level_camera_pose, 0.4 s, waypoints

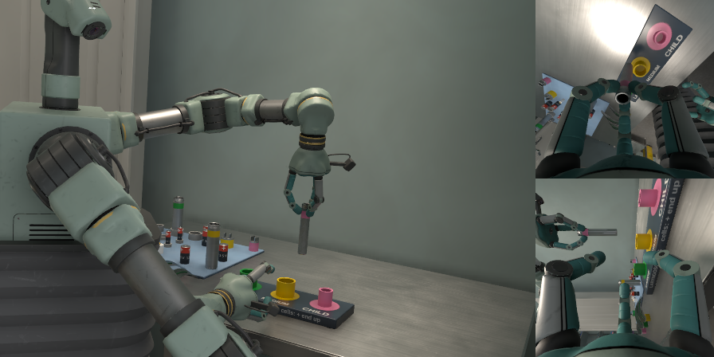R 17 424 1262, 46 0 89, -45 87 22, 61, tips 0 -39 146, 33 19 146, -33 19 146. L 114 291 1430, 2 99 14, 48 11 -87, 15, tips 0 15 146, 14 -8 146, -14 -8 146. Base. Camera 520, 1 16 99, 100 -8 0
R504606566546500589455587522061t500500500i500500500m500500500 L528573607502599514548511413015t500500500i500500500m500500500 B500500500

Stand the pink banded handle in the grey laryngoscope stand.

R504606565 L543579589502599514548511413001t500486493i483510489m518510489
